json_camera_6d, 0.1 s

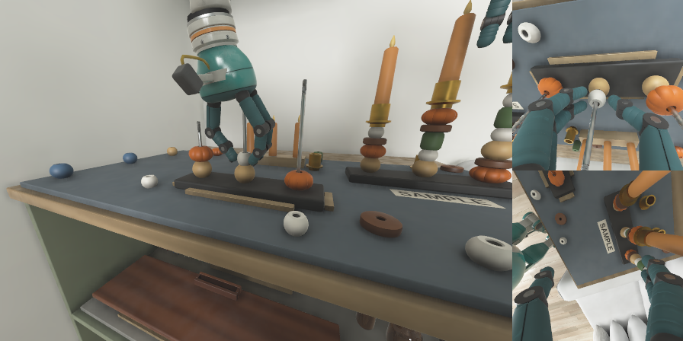R 289 -173 177, 1 96 28, 61 -23 76, 126, tips 0 -75 146, 12 73 147, -12 74 147. L -22 -29 288, 20 88 43, -87 -4 48, 30, tips 0 24 145, 12 -23 146, -12 -23 147. Base. Head -4 16. Camera 130, 0 -96 -27
{"right": {"position": [0.289, -0.173, 0.177], "rotation": [-0.794, -0.162, 0.586, 0.608, -0.228, 0.761], "gripper": 0.126, "thumb": [0.000, -0.075, 0.146], "index": [0.012, 0.073, 0.147], "middle": [-0.012, 0.074, 0.147]}, "left": {"position": [-0.022, -0.029, 0.288], "rotation": [-0.442, 0.477, -0.760, -0.874, -0.038, 0.484], "gripper": 0.030, "thumb": [0.000, 0.024, 0.145], "index": [0.012, -0.023, 0.146], "middle": [-0.012, -0.023, 0.147]}, "base": [0.000, 0.000, 0.000], "head": [-0.069, 0.273]}

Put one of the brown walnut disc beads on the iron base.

{"right": {"position": [0.290, -0.173, 0.177], "rotation": [-0.794, -0.162, 0.586, 0.608, -0.228, 0.761], "gripper": 0.126, "thumb": [0.000, -0.071, 0.146], "index": [0.012, 0.070, 0.147], "middle": [-0.012, 0.070, 0.147]}, "left": {"position": [-0.022, -0.030, 0.287], "rotation": [-0.442, 0.477, -0.760, -0.874, -0.038, 0.484], "gripper": 0.030, "thumb": [0.000, 0.023, 0.145], "index": [0.012, -0.023, 0.146], "middle": [-0.012, -0.022, 0.146]}, "base": [0.000, 0.000, 0.000], "head": [-0.069, 0.273]}
